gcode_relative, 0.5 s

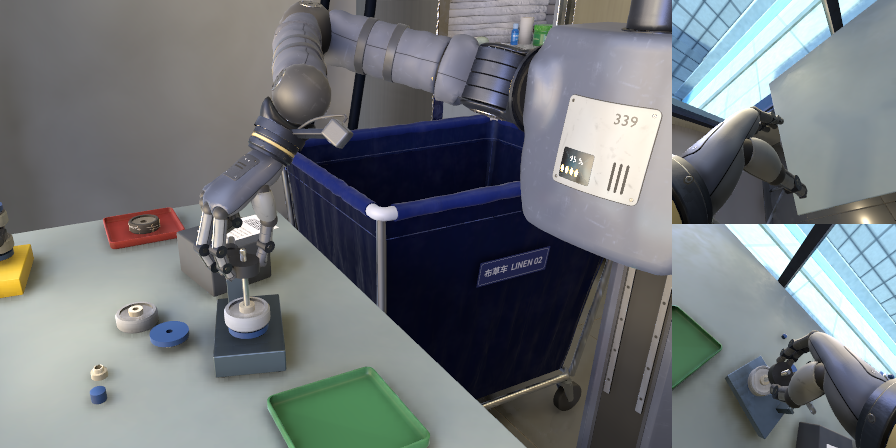R 527 -191 137, 0 -1 -100, 100 9 0, 32, tips 15 22 124, 23 68 126, 6 69 125, -10 43 56, -22 42 51. L 466 363 229, 0 0 -100, -100 0 0, 96, tips 15 12 123, 21 -106 124, 4 -106 125, -13 -107 122, -28 -104 102. Base. Camera 764 430 465, -48 -79 -39, -85 52 -1

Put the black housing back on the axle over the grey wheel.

T1 G91 G1 X-0.7 Y-0.1 Z-17.4 A0.0 B0.0 C0.0 S16.3
